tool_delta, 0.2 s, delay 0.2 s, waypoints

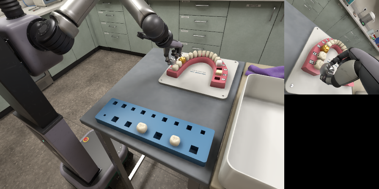R 78 376 606, -1 100 0, 80 0 60, 14, tips 13 21 104, 12 56 105, 6 38 53, -9 36 47. Base. Camera 477, -9 67 74, 99 13 0

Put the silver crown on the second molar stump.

R455537500500499542486t501511498i501489497m500500500r500500500 B500499500
